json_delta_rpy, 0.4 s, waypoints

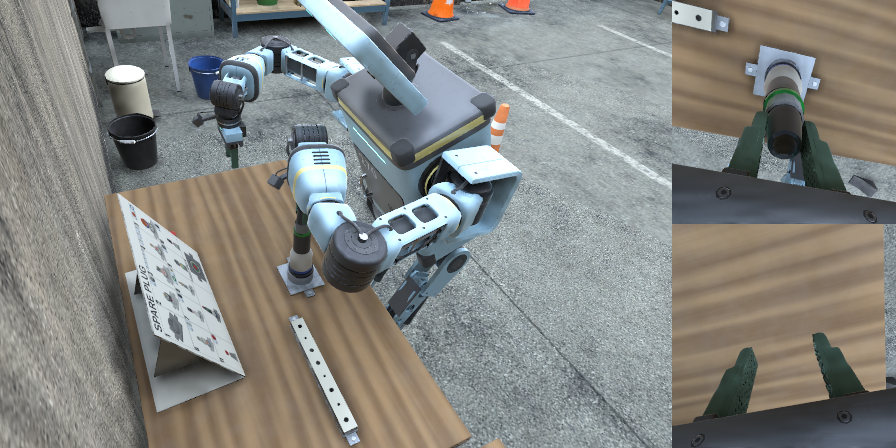R 409 -339 166, 0 -1 -100, -1 -100 1, 52. L 334 40 232, 2 -1 -100, 0 -100 1, 30. Base. Camera 669 788 954, -37 -64 -67, -90 43 8

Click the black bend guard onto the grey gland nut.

{"right": {"position": {"x": 1.7, "y": 0.0, "z": -0.1}, "rotation": {"roll": 0.0, "pitch": 0.1, "yaw": 0.0}}, "left": {"position": {"x": 0.2, "y": 0.8, "z": -6.2}, "rotation": {"roll": 0.4, "pitch": 0.9, "yaw": 0.0}, "grip": 0.00}, "base": {"forward": 0.1, "left": -0.1, "turn_left": 0.0}}
